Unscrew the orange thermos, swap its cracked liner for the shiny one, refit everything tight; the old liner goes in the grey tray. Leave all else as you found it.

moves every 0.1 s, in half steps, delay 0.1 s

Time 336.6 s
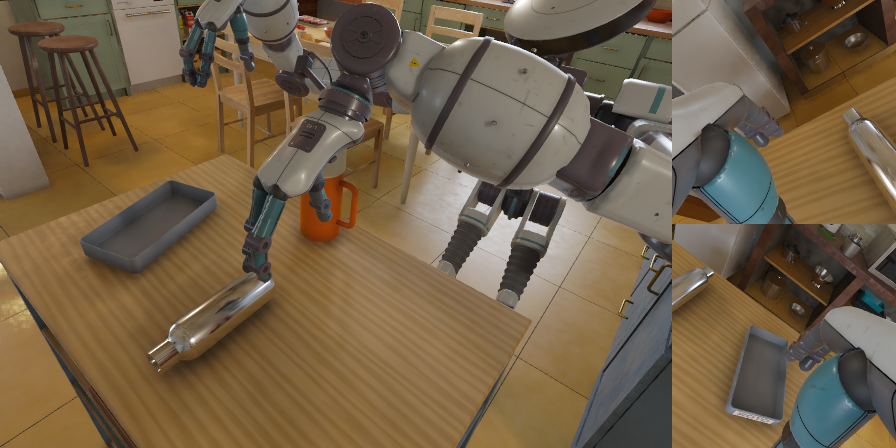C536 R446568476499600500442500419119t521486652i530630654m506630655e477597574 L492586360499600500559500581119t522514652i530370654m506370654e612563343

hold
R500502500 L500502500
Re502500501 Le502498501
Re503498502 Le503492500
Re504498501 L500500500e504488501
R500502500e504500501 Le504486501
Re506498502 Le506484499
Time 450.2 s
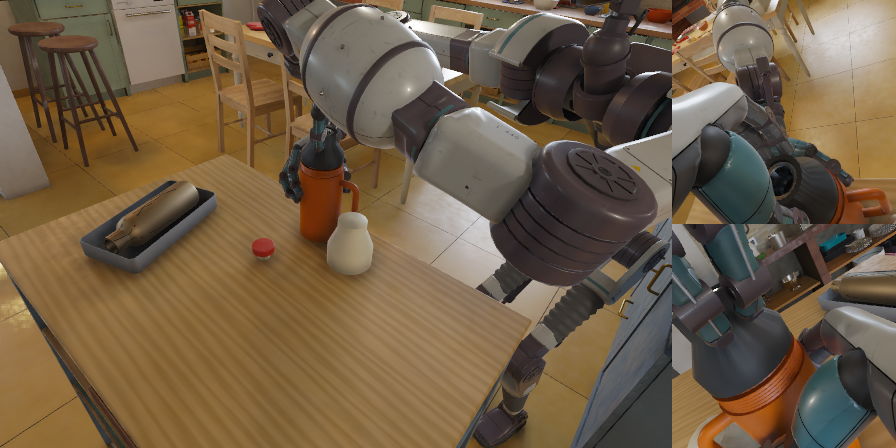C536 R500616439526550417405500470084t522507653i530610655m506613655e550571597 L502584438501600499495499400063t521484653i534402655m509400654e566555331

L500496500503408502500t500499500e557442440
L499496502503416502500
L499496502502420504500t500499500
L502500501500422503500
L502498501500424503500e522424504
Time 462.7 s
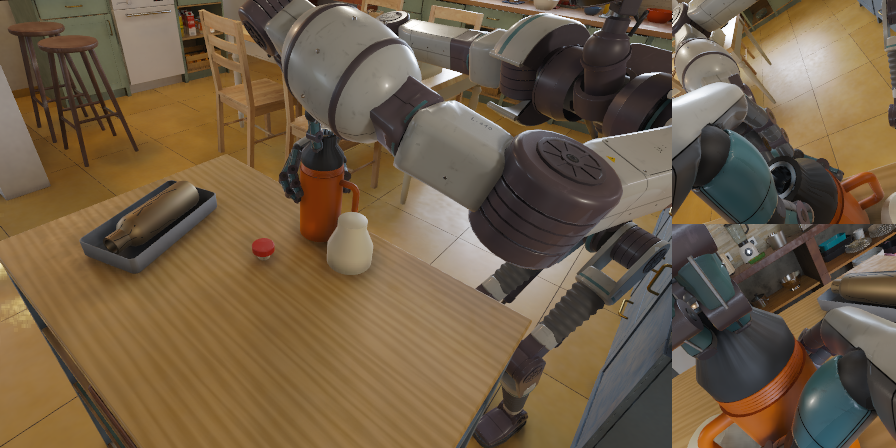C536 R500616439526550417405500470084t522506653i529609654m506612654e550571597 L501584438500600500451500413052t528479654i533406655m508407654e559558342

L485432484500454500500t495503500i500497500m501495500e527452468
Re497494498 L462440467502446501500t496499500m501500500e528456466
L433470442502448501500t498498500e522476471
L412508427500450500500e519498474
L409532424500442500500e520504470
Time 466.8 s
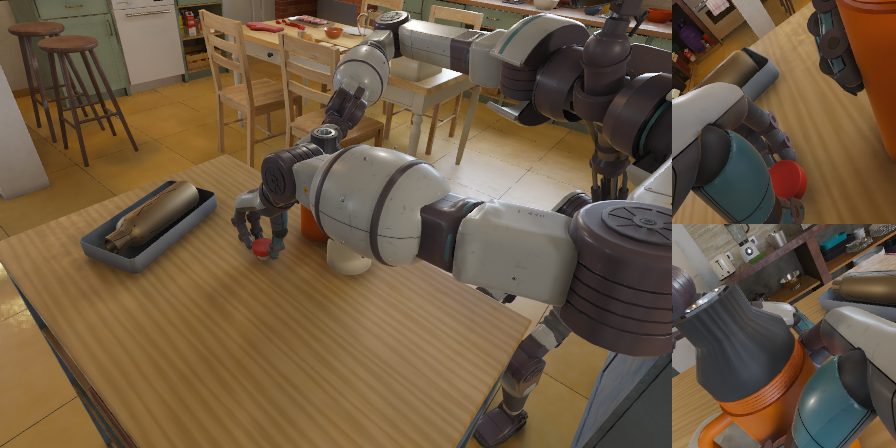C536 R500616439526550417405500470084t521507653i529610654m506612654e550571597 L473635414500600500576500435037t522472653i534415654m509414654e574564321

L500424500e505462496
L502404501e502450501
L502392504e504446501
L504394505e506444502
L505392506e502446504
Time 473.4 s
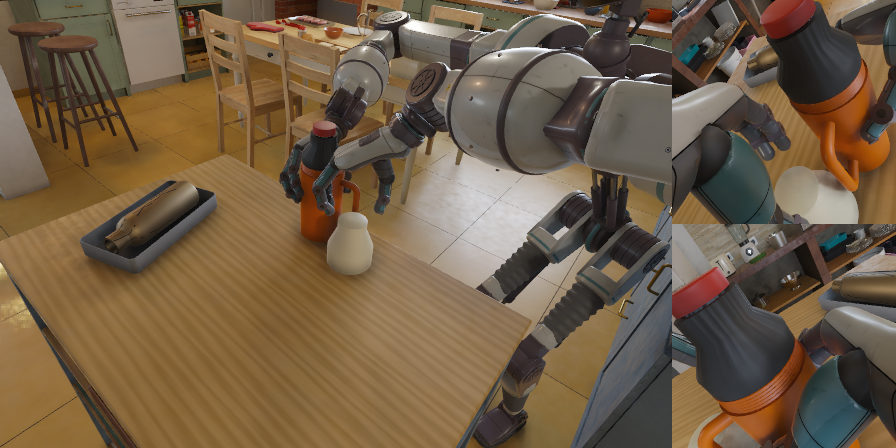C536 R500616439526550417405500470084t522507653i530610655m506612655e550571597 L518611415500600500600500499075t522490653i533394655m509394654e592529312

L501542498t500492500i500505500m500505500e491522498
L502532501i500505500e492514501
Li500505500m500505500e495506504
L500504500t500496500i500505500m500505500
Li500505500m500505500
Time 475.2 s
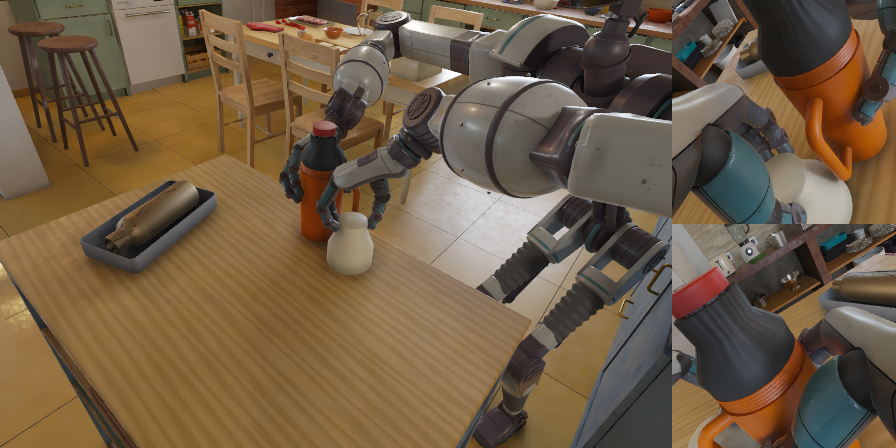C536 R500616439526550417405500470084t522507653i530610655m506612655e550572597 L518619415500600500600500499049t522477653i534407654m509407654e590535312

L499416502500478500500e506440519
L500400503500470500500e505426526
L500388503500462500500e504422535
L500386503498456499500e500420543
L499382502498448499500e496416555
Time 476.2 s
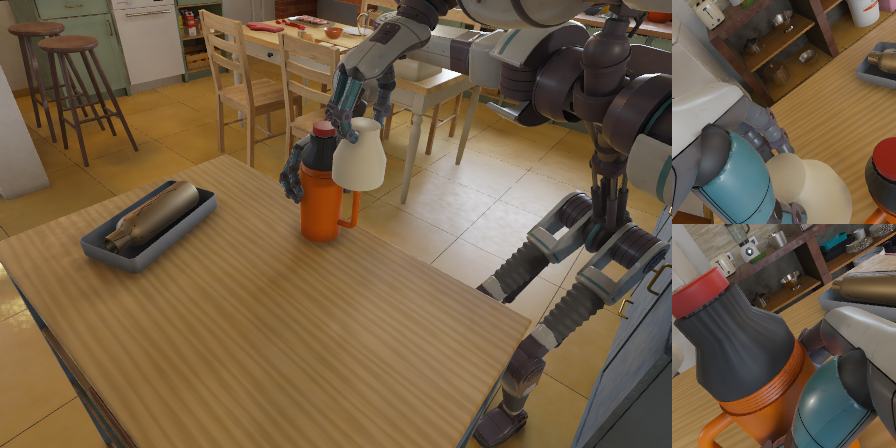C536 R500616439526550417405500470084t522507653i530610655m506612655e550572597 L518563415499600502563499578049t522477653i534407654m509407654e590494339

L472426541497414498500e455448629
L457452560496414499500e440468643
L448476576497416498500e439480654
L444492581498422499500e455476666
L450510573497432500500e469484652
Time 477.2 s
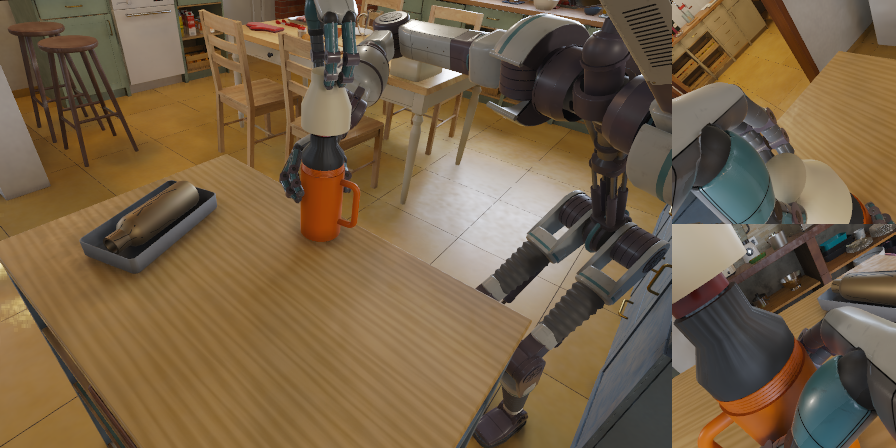C536 R500616439526550417405500470084t522507653i530610655m506612655e550571597 L501560439500600499458501591049t522477653i534407654m509407654e568492387

L500554500e472544474
L502542501e478536483
L502530501e485526486
L500526500e487522490
L500524500e489520492
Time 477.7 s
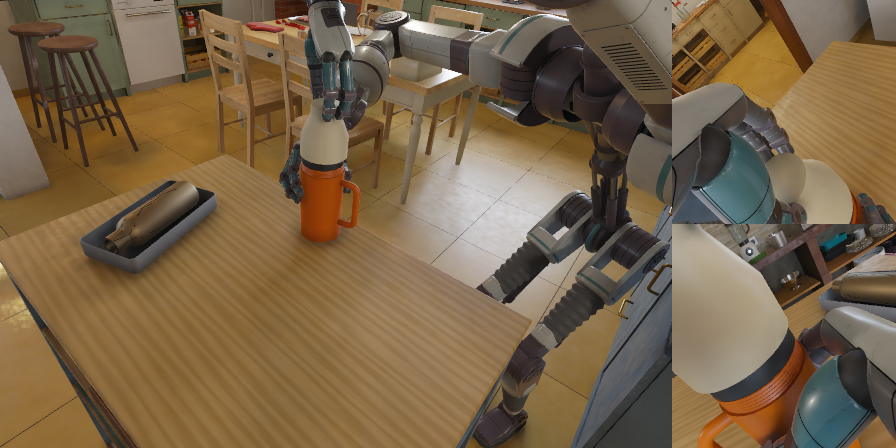C536 R500616439526550417405500470084t522507653i530610655m506612655e550571597 L501572438500600500459500591049t522477653i534407654m509407654e563501382

L500524500e489520492
L500520500
L500516500
hold
hold
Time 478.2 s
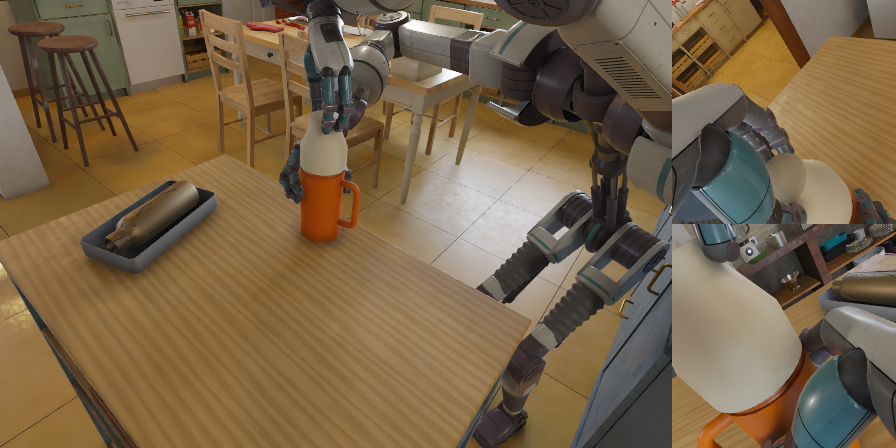C536 R500616439526550417405500470084t522507653i530610655m506612655e550571597 L501577438500600500459500591049t522477653i534407654m509407654e561504381

hold
L503502500501542498500e500510473
L506504499500584497500e500528440
L505502496500602500500
L502502497500602500500
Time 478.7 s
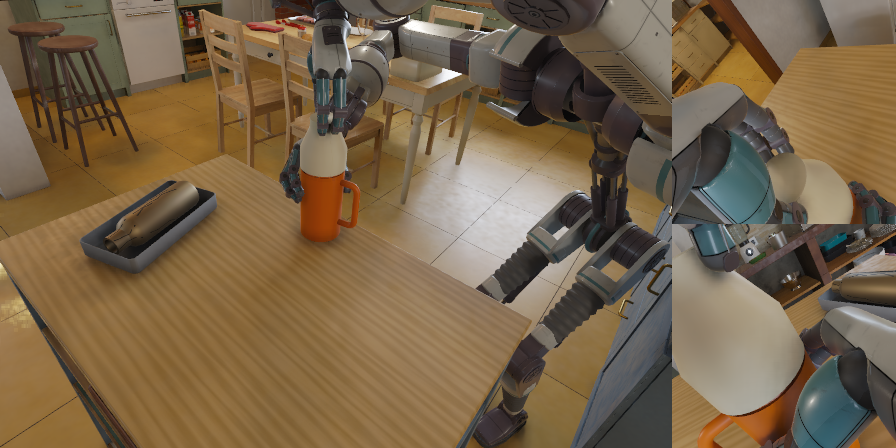C536 R500616439526550417405499470084t522507653i530610655m506612655e550572597 L502577439501600500496500600049t523477653i534407654m509407654e562508371

L501504498499604502500
L500504500500604500500
L500504497500604500500e537514400
L499504494502604501500
L501504496502604501500e542540391
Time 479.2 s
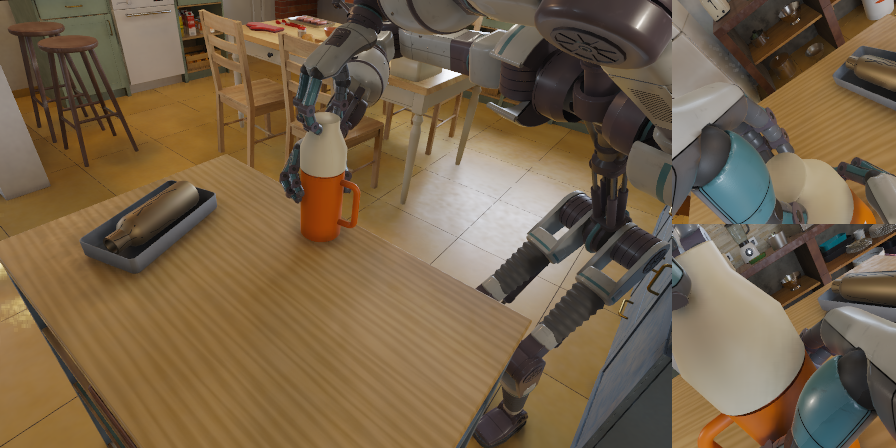C536 R500616439526550417405500470084t522507653i530610655m506612655e550571597 L502577439501600499573500568049t523477653i534407654m509407654e568509354

L501504496503602500500
L500504497503600500500e536564405
L498504496503596500500
L498504496503590500500t501464490
L497506498503584500500e512570451
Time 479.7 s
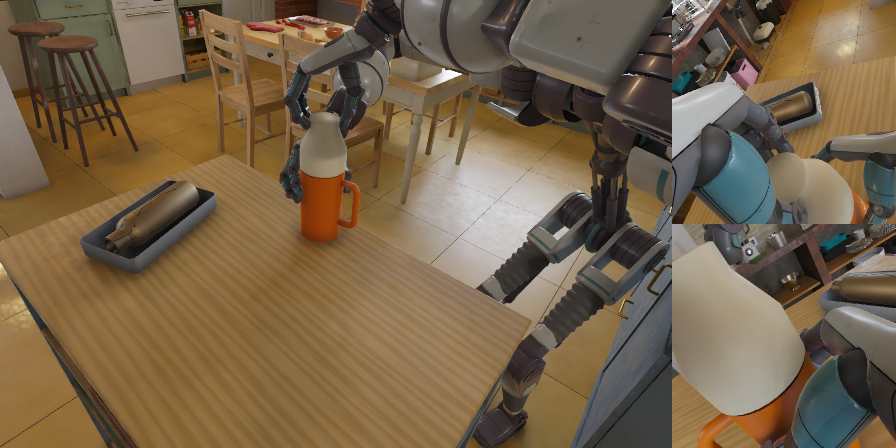C536 R500616439526550417405500470084t522507653i530610655m506612655e550572597 L502577438500600499599499483049t523477653i534407654m509407654e577523330

L498506499503580500500
L498506499504580498500
L497506498502580497500
L497506498501582498500e472568511
L499508502501584498500
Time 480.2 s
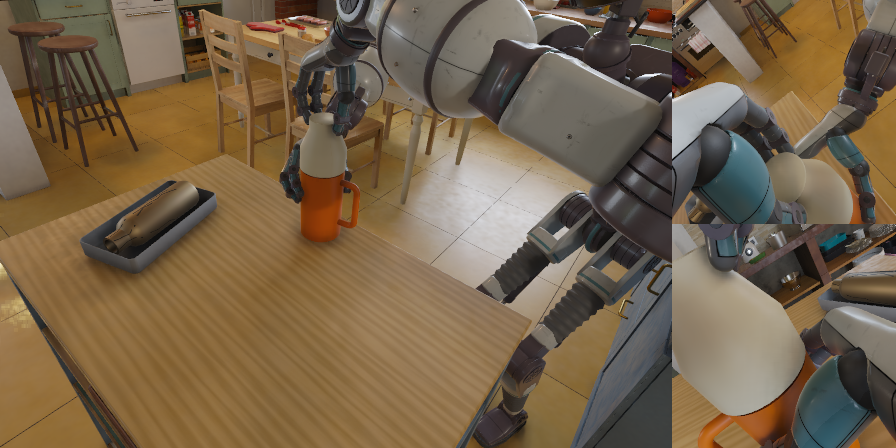C536 R500616439526550417405500470084t522507653i530610655m506612655e550572597 L502577438499600499554500416049t522477653i534407654m509407654e575544323

L499508502501588496500
L499508502500594497500e440556563
L498508503500602497500e440538577
L499508504500604497500e438514589
Rt504539495i499474499 L499508504500604497500e445498594
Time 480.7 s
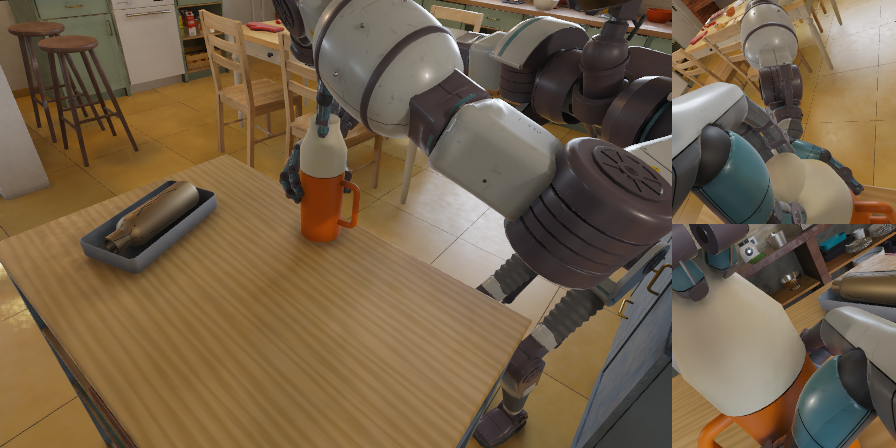C536 R500616439526550417405500470084t522507653i530610655m506612655e550572597 L502577438499600500481500402049t522477653i534408654m509407654e564556335

L502506504497604498500e448482599
L501506506497604498500t502476495i499512498m500512497e462436594
L502506504497604498500t501494500i500503500m500503500e472418591
L502506504498592499500t501500500i500499500m500499500e481430578
L503504502498554499500i500499500
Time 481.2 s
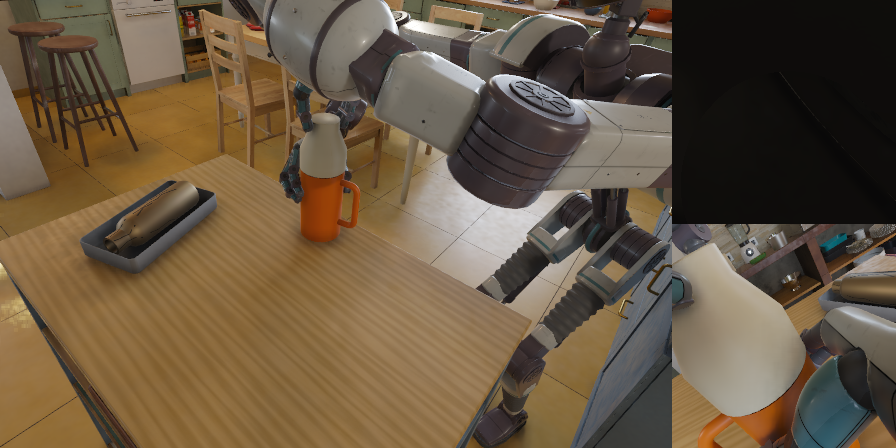C536 R500616439526550417405499470084t521507653i529610655m505612655e550571597 L501577438499600501406500466051t522479653i534408654m509407654e552542361

L500506500497518498500t499499500i500498500m500498500
L500502497t499499500m500498500
L501502498498488499500t499501500i500496500m500496500
L501498498499450502500t499505499i500493500m500493500e516492459
L501496496499414502500t499507499i500492500m500492500e536486422
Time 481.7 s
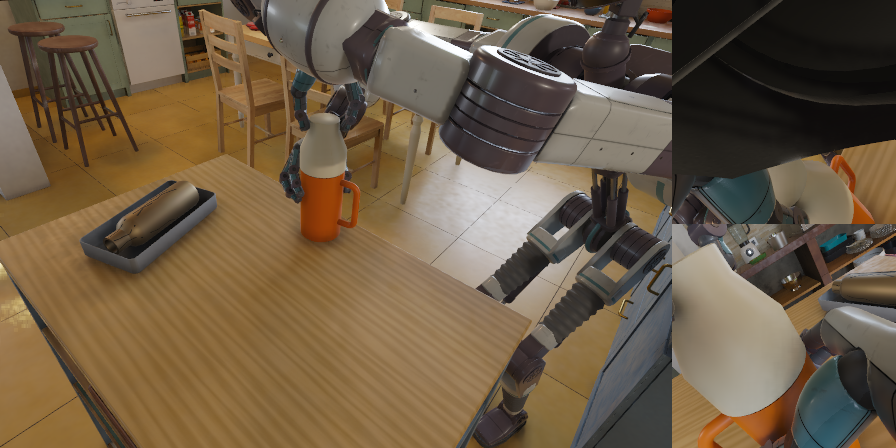C536 R500616439526550417405499470084t522507653i529610655m506612655e550571597 L502578439500600500404500473058t521483653i534404654m509404654e553541360

L500496493500398500500t500506500i500495500m500495500
L501498496503396500500t500502500e556486399
L498498499504396501500t501499500
L500496500503396502500t501498500e571464406
L501498498503396502500e578446416
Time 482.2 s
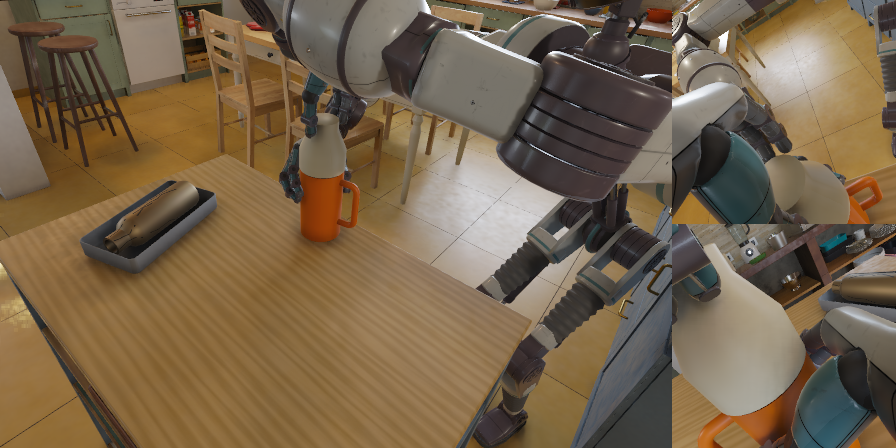C536 R500616439526550417405499470084t522507653i529610655m505612655e550571597 L502578438500600498454498411070t521488653i534398654m509398654e563537341

L501496498505398504500
L501498498505406504500e575414456
L500498500503412502500
L499496502502418504500e567380510
L499496502502424504500e564370538
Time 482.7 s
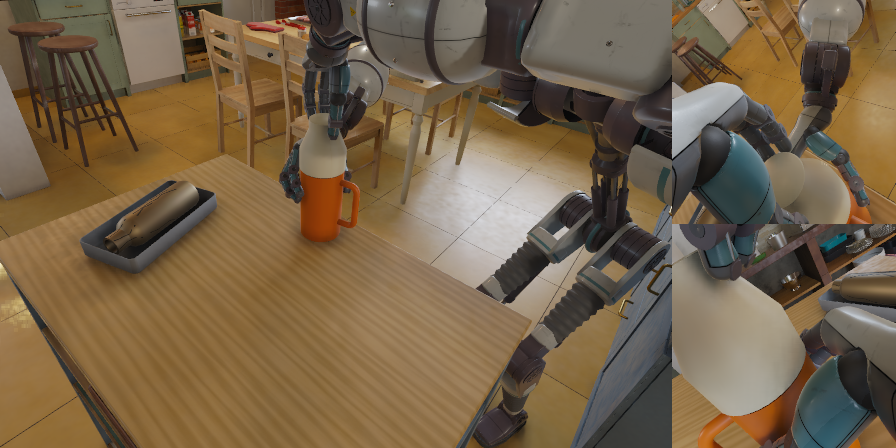C536 R500616439526550417405499470084t522507653i529610655m505612655e550571597 L502578438502600499548498412068t522487653i534398654m509398654e585509330

L500496500502428504500
L500496500500434503500e556366585
L500498500500438503500e546386589
L500498500498440503500e525432564
L500498500498438503500e504472541
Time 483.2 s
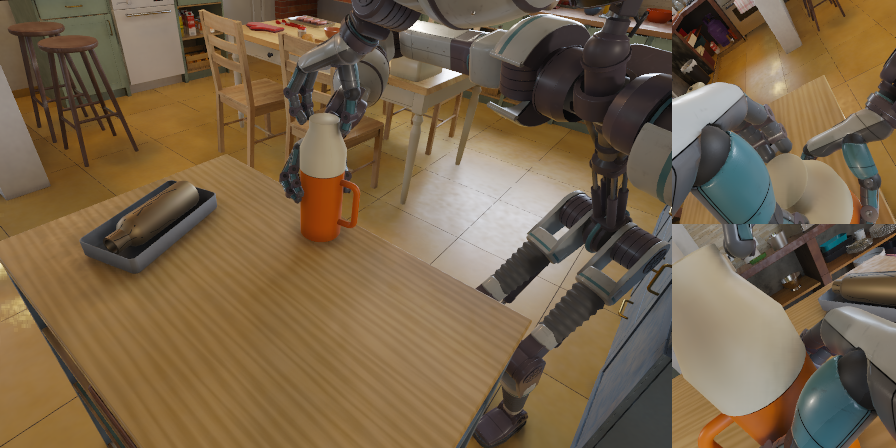C536 R500616439526550417405499470084t522507653i529610655m505612655e550571597 L502578439501600501590499456068t522487653i534398654m509398654e596481348

L498498499499432502500e489488534
L498500499499428502500e474502531
L499500502499420502500e452524527
Rt502539495 L498502503499408502500e428548529
L498502503497398500500e408568536
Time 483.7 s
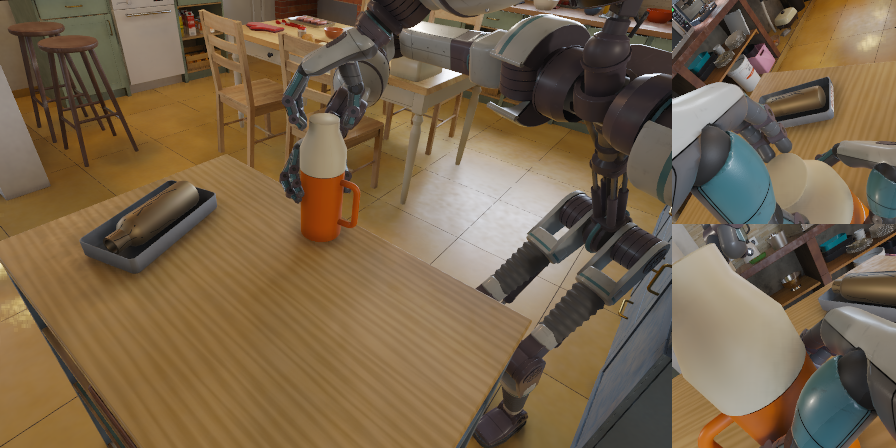C536 R500616439526550417405499470084t522507653i529610655m505612655e550571597 L502577439501600501599499514068t522487653i534398654m509398654e591483353

L499504502497396500500e394590541
L500502503496396499500e410574557
L500502500497396498500
L500500503497396498500
L500500503497396498500t500499500i500501500e441556566
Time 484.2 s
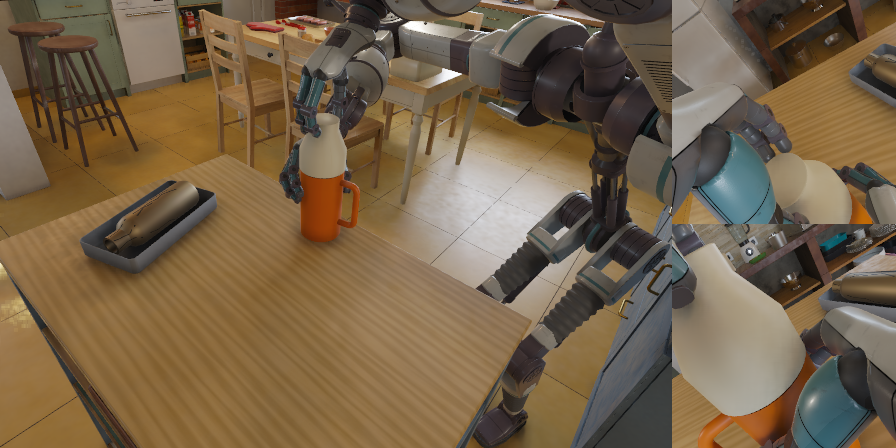C536 R500616439526550417405500470084t522507653i529610655m505612655e550571597 L501577438500600502538498592068t522487653i534398654m509398654e567500369

L502502501497398498500t500496500i500504500m500503500
L498506496497398498500t500494500i500505500m500505500e473516562
L498500499497424498500i500505500e495484556
L502496501498464499500t500496500i500505500m500505500
Lt499496500i500505500m500504500
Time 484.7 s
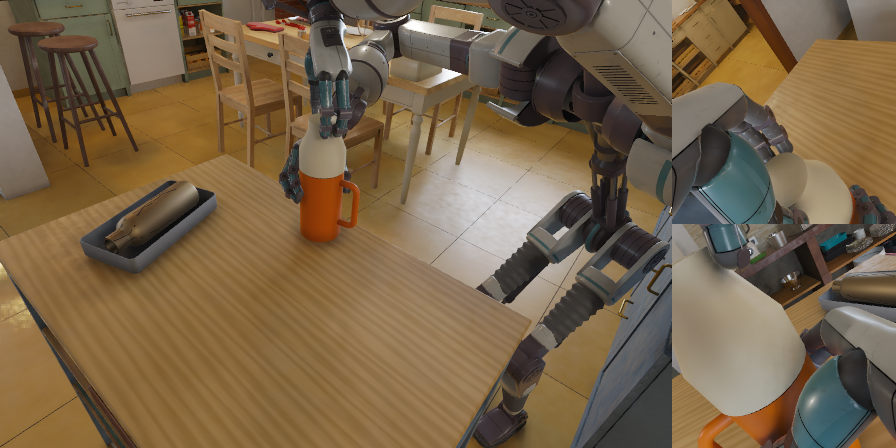C536 R500616439526550417405500470084t522507653i529610655m506612655e550571597 L501578438500600500460499592058t522481653i534403654m509402654e561505380

L500498497i500505500m500504500
L498500499498500499500t500501500i499500500m500504500
Lm500504500
L499500502500510500500t500499500i500501500m500499500
L500502500500548500500t501483498i500508499m500505499e502508471
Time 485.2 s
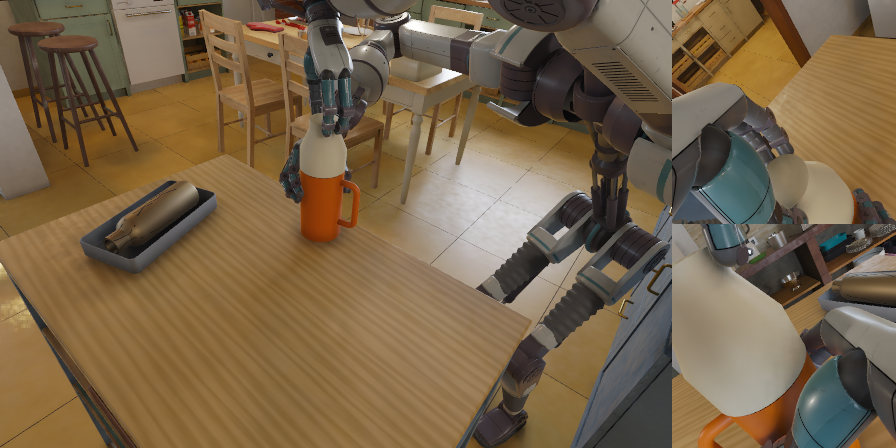C536 R500616439526550417405500470084t522507653i529610655m505612655e550571597 L501577438500600500459500591055t521482653i533406655m509407654e561505380

L500502500500586500500t502470495i499515498m500512497
L501502498500606500500t503464491i498519496m500517495e509522424
L503500500500610500500
L500500500502608501500t502464491i498521496m499518495
L500500500502608501500
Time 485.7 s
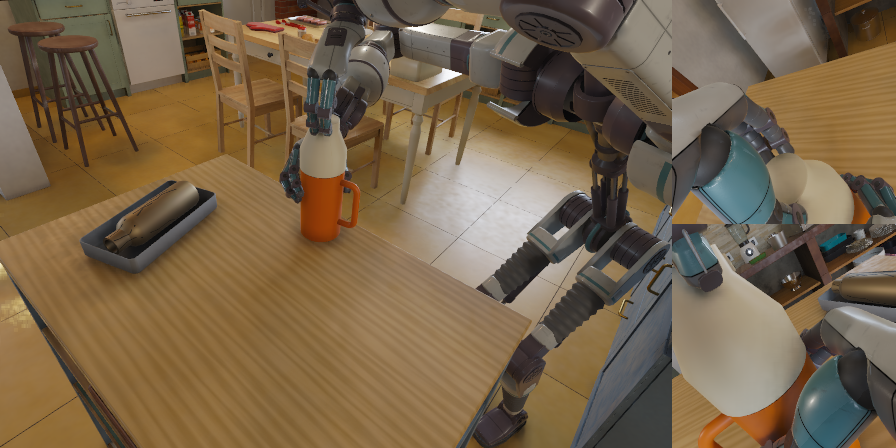C536 R500616439526550417405499470084t522507653i529610655m505612655e550571597 L501578439501600499539500592049t522477653i534407655m509408654e564509362

L500500500502608501500e539522394
L501502498503608500500
L501502498503610500500e543550390
L501502498503608500500
L503502500503600500500e533570410
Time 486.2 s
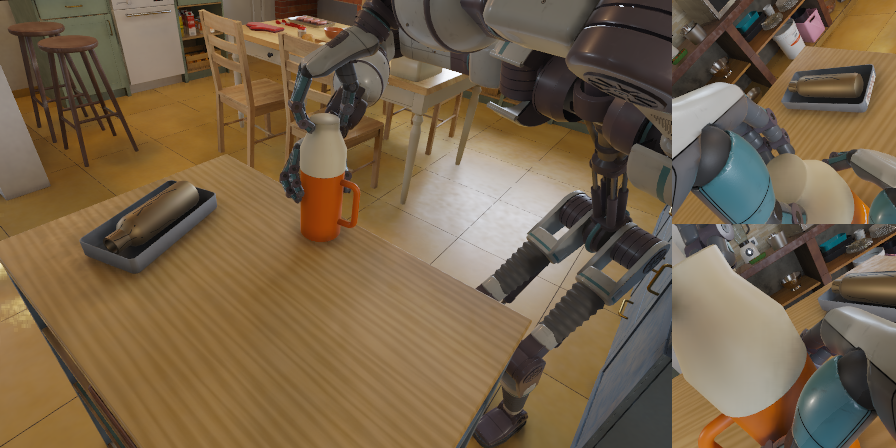C536 R500616439526550417405499470084t521507653i529610655m505612655e550572597 L502577439500600498599500517049t522478653i534408655m508408654e574519335

L501502498504594498500
L501504498504588498500e519570442
L501504498504584498500
L501504498504582498500
L500506500502580497500
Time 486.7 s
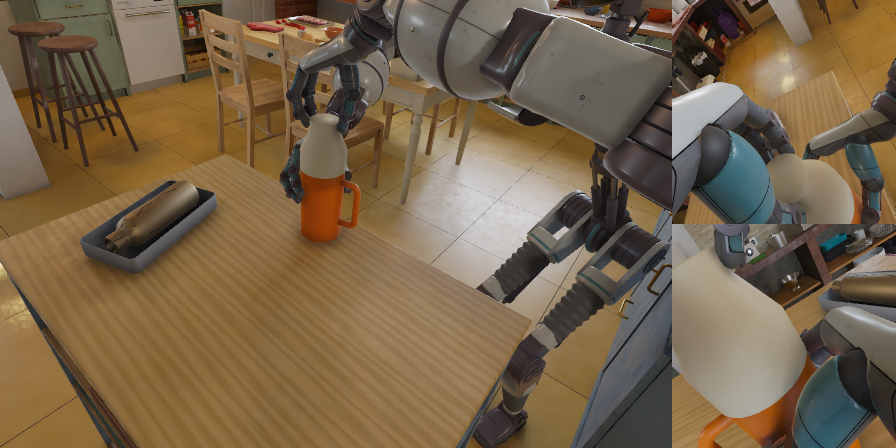C536 R501616439526550417405499470084t521507653i529610655m505612655e550571597 L502577439499600499579500439049t521478653i534408655m508408654e577537323

L500508500502580497500e475572506
L500508500501582496500e468564519
L501508498500586497500e459560534
L500510500500590497500e449560552
L502510501500596497500e440550570
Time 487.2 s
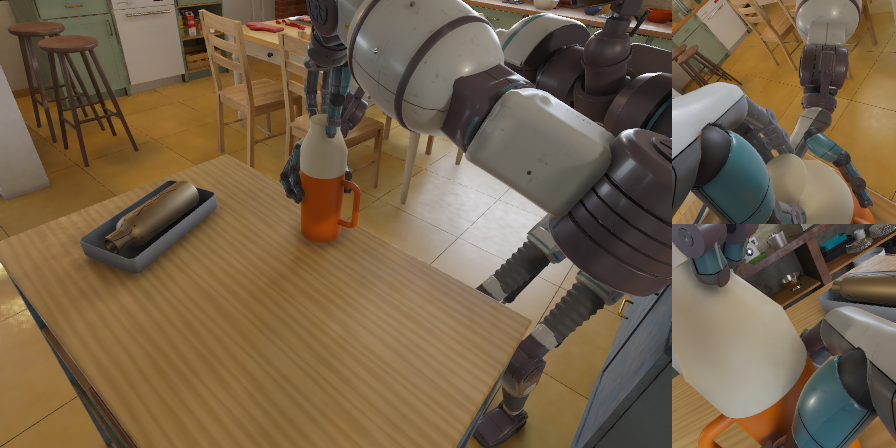C536 R501616439526550417405499470084t521507653i529610655m505612655e550571597 L502577438499600500523500403049t521478653i534408655m508408654e571551326

L502510501498602496500e442522581
L500510500498606496500e439502594
L499512502497608498500e443486600
L500510503497608498500e453450600
L500510503496606499500e466426592
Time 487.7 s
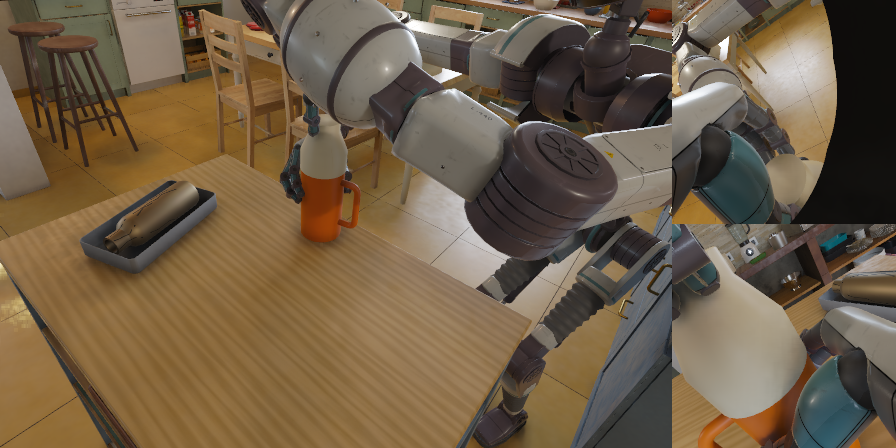C536 R501616439526550417405499470084t522507653i529610655m506612655e550572597 L502577438499600502436500423049t520478653i534408655m508408654e556556347

L500508500497574498500e480446567
L501508498495532496500e490480533
hold
Lt498463490i498519496m501514495
hold
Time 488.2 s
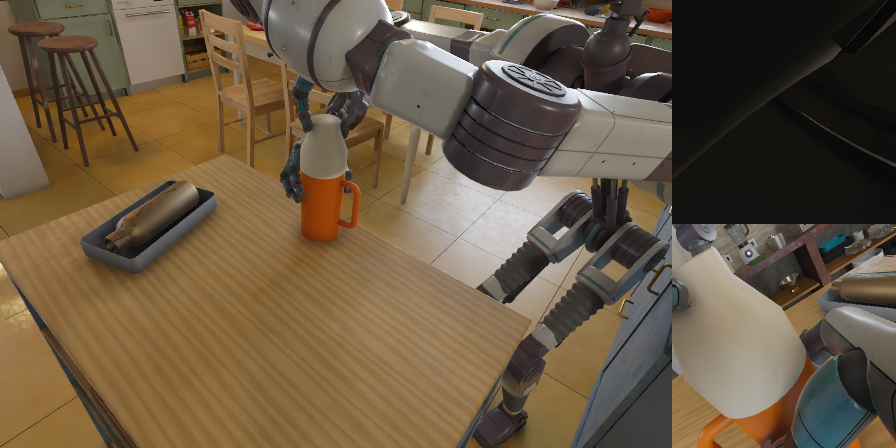C536 R500616439525550417404499471084t522507653i529610655m505612655e550571597 L502578438500600500406500465049t525479653i534408655m508410654e552545360

L500508500500516500500e501482508
L500508500500530500500t497463490e499462522
L500508500498528499500e498468523
Lt492463490m501513496e500482513
hold
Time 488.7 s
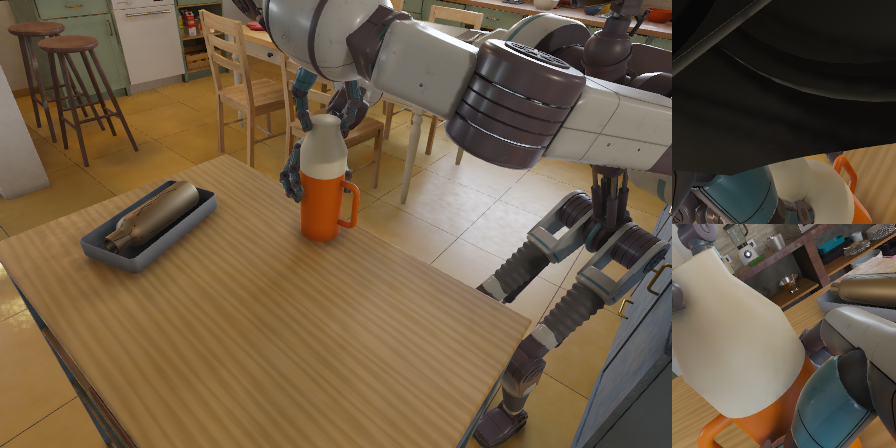C536 R500616439524550417404499471084t523506653i529610655m505612654e550572597 L501577438499600500402499478048t530478653i532408655m508412653e552538363

Lt489463490i500519496
Rt499533497i500479499m501488499 Lt496468492i500516496m501511496
Rt500514500i500491500m501495500 Lt498486498i500507499m500505499
Rt501500500i500501500m500501500 L501508498t499500500i499500500m500500501
Rt501500500 Lt499501500i499499500m500499500
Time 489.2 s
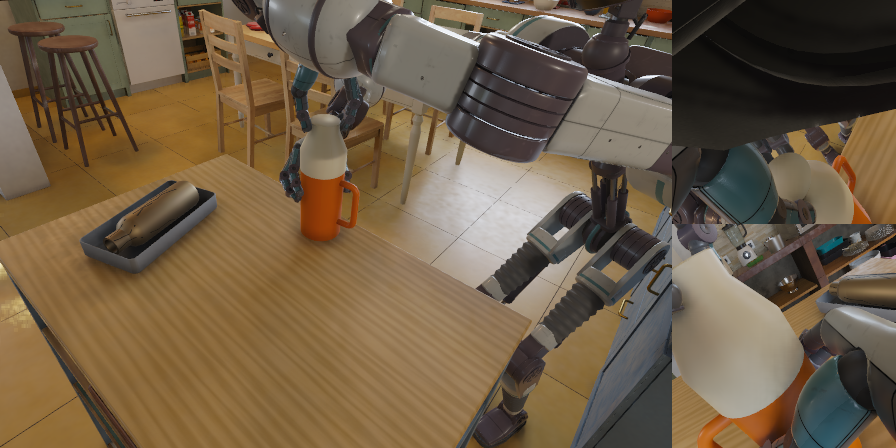C536 R500616439524550417404499472085t523505653i529610655m506611654e550572597 L502578438499600500402499478049t531479653i533408655m507411653e552538363

Ri500501500m500501500
Rt499500500i500501500m500501500 Lt499500500i500499500m500499500
Rt500499500i500502500m500502500 L500500500t499501500i500498500m500498500
Rt499494500i500506500m500506500 L500486500500486500500t497505500i500494500m501493500
Rt499496500i500504500m500503500 L500466500500466500500t494508500i501492500m501487501
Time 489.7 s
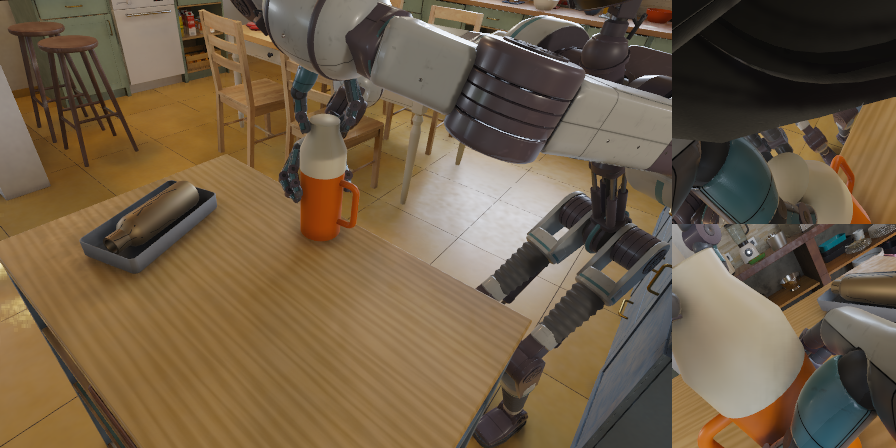C536 R500616439526550417405500470091t523503653i529613655m505615654e550572597 L502578438500600500402500479055t530482653i532405655m507408654e552538363

R496498512t499495500i501506500m500505500 L504444495500444500500t493509500i501490500m502483501e525472456
R491496528t499496500i501507500m500506500 L509430492502426501500t495507500i501491500m501486501e538458436
R486492545t499493500i501508500m500509500 L520426483503418500500t497504500m501494500e555452414
R484490558t499492500i500509499m500510500 L536430475503418500500m500500499e570450400
R480486563t500491499 L543436470503422500500m500502500e584450395
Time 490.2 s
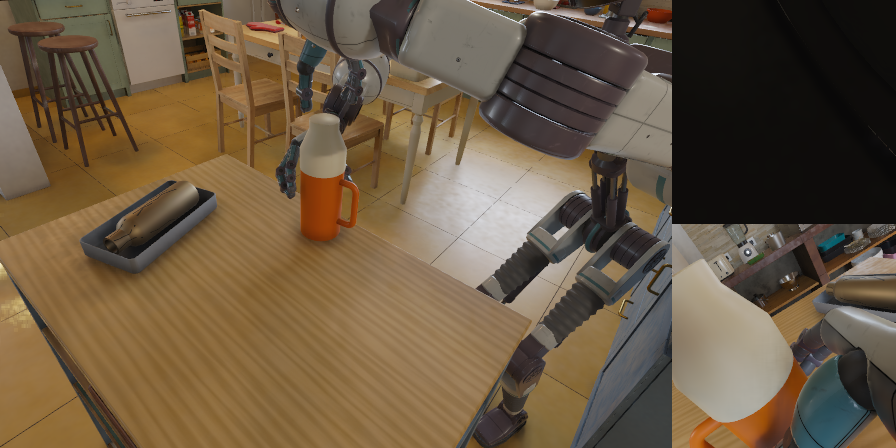C536 R498615444526550417405500470108t522495653i530624655m505623655e554569600 L504564437500600499426499433080t523492653i533393655m509390655e560530351

R479482564 L544440468503426500500t499500500e583462402
R478476566 L540444470503432500500e572486414
R477464570 L534454475504444501500e564486431
R476454572 L523466482504458501500
R480456563 L513480492503478500500
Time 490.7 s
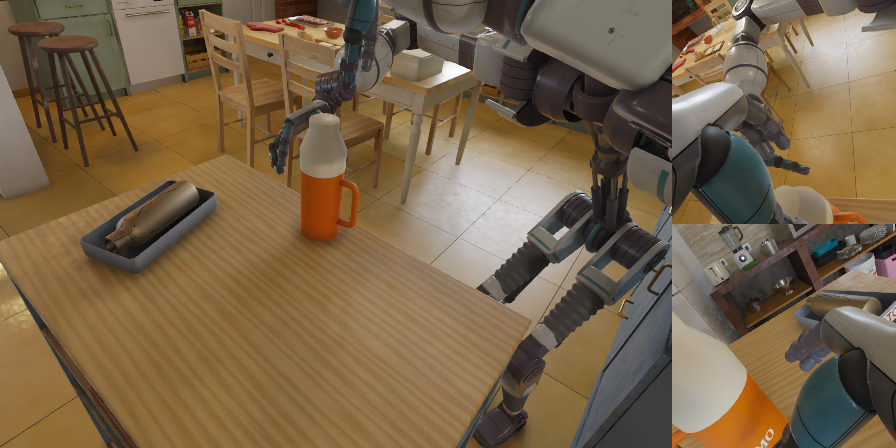C536 R492608464526550417405500470119t522486652i530629654m505630655e571565609 L515548429500600499484499401080t521493653i534392655m509392655e582519326

R485468546 L504496498
R490486523
L497502498500500500500
hold
hold
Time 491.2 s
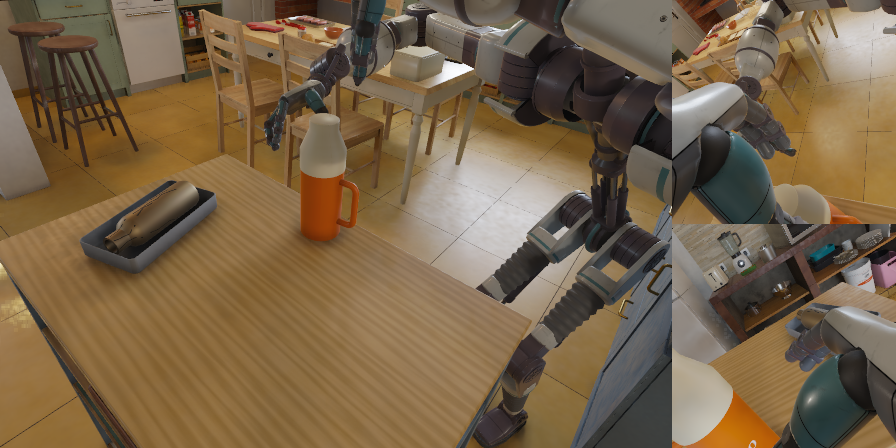C536 R490602472526550417405500470119t522486652i530629654m505630655e575565611 L516547428500600500490500400080t521493653i534392655m509392655e584519325

R502500501 L502498501
hold
L499500502
L499500502
hold
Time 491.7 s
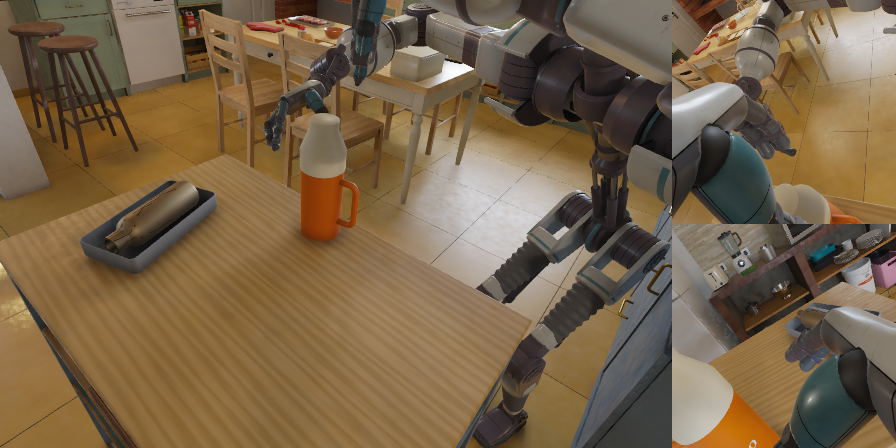C536 R490602472526550417405500470119t522486652i530629654m505630655e575565611 L516547428500600500490500400080t521493653i534392655m509392655e584519325

hold
hold
hold
hold
hold
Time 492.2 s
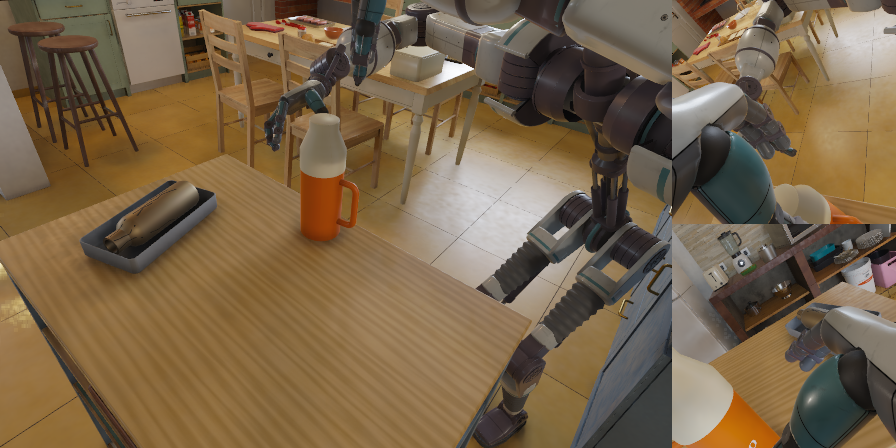C536 R490602472526550417405500470119t522486652i530629654m505630655e575565611 L516547428500600500490500400080t521493653i534392655m509392655e584519325

hold
hold
hold
hold
hold
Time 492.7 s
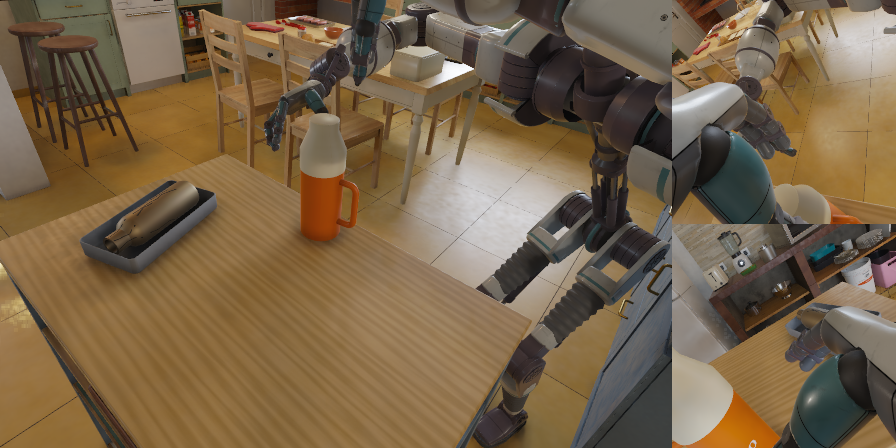C536 R490602472526550417405500470119t522486652i530629654m505630655e575565611 L516547428500600500490500400080t521493653i534392655m509392655e584519325

done
